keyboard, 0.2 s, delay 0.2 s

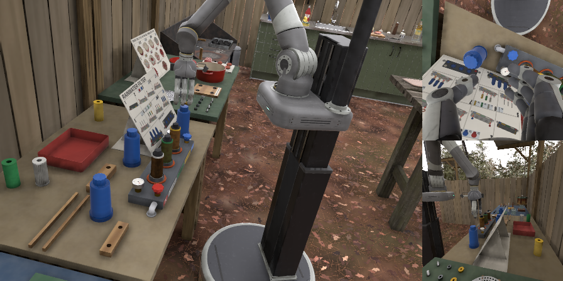R -61 581 1437, -1 100 0, 12 0 -99, 65, tips 0 -43 176, 30 40 178, 0 45 178, -30 40 178. Base. Camera 813, 6 48 87, 99 -12 0

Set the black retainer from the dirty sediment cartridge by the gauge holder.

> a7 f2 s46 e2 x2
